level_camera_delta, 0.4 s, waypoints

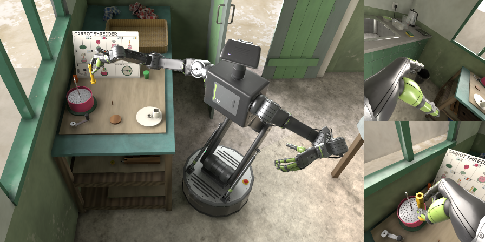R -461 1270 1423, -53 79 -31, -51 0 86, 3, tips 15 34 124, 17 60 126, 7 45 63, -10 42 56, -22 42 51. L 477 1198 831, -71 50 50, 57 -1 82, 96, tips 15 12 123, 21 -106 124, 4 -106 125, -13 -107 122, -28 -104 102. Base. Camera 1575, 2 77 64, 100 -3 0

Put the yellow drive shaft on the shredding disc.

R422469507500500501497t504515495i501485494m500500500r500501499l500500500 L499500500 B500500500
